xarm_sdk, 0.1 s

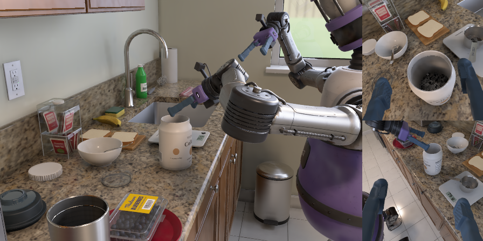R 366 -248 1257, 39 74 -54, 73 -61 -30, 100. L 550 67 1126, 76 -30 -58, -37 -93 0, 100. Camera 269 1133 1438, 25 -92 -31, -97 -26 -1
right.set_servo_cartesian([366.3, -248.3, 1257.2, -150.8, -51.4, 26.8])
right.set_gripper_position(850)
left.set_servo_cartesian([549.5, 66.6, 1125.6, 179.8, -54.4, -21.6])
left.set_gripper_position(850)

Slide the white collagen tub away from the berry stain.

right.set_servo_cartesian([366.7, -248.3, 1257.2, -150.8, -51.4, 26.8])
left.set_servo_cartesian([538.4, 61.7, 1123.5, 180.4, -54.8, -22.5])
